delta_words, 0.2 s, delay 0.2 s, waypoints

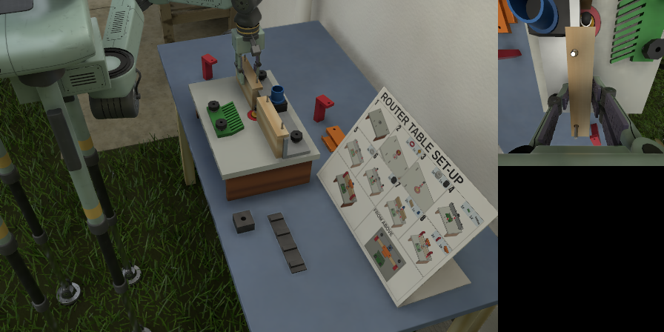R 3 835 1216, 1 100 1, -95 2 -30, 35. Base. Camera 1030, 0 71 70, 100 -1 0

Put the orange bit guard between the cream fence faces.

R up 2 tipaway 0 open 7 B501500500
